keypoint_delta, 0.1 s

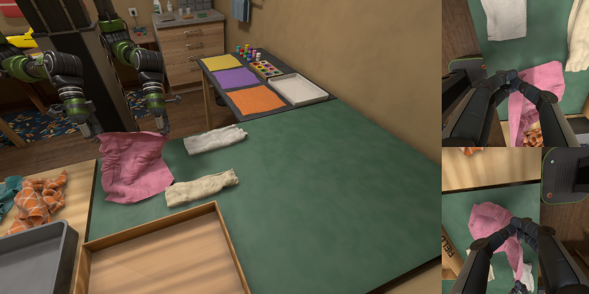R -450 444 515, 1 100 -4, -31 4 95, 0, tips 0 -5 145, 12 0 146, -12 5 148. L -229 467 574, 1 100 -4, 16 -4 -99, 0, tips 0 0 143, 12 -5 147, -12 2 146. Base. Camera 600, -3 70 72, 100 4 0

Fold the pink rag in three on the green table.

R495517513498500507498499507t500527482i500480488m500474485 L496515511498500502496499511t500478485i500521488m500519488 B500500500
